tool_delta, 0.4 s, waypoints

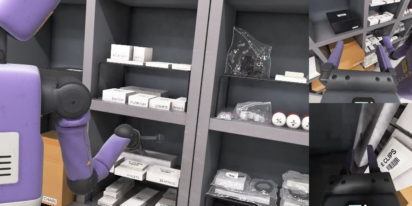R -16 363 1194, 31 46 83, 18 83 -53, 26. L -548 19 948, 77 8 64, 63 12 -77, 68. Camera 1420, 1 16 99, 100 -9 0

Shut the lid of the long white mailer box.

R504516441506503485541 L500500499500500500500
